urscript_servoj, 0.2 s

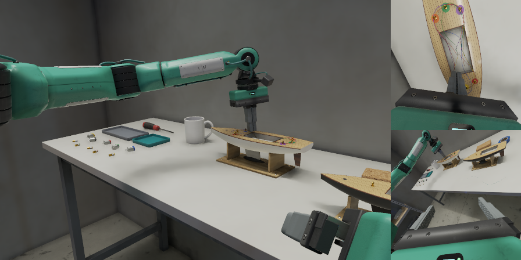R joints 44 21 -21 98 -88 87 -15, 608 -66 975, -2 90 -43, 89 -18 -42, 110. L joints 81 67 -72 64 -95 93 -73, 633 641 915, 9 -5 -100, -94 -34 -7, 1. Torso joints 537. Camera 477 -300 1153, -2 97 -25, 100 1 -4
servoj([0.7723, 0.3703, -0.3640, 1.7022, -1.5293, 1.5180, -0.2656]) # right
rq_move(0) # right
servoj([1.4193, 1.1623, -1.2479, 1.1257, -1.6534, 1.6219, -1.2765]) # left
rq_move(253) # left
set_torso([0.537])

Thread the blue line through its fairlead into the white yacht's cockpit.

servoj([0.7764, 0.3701, -0.3635, 1.7025, -1.5281, 1.5196, -0.2616]) # right
servoj([1.4568, 1.1815, -1.3218, 1.2358, -1.6980, 1.5421, -1.0396]) # left
rq_move(243) # left
set_torso([0.535])
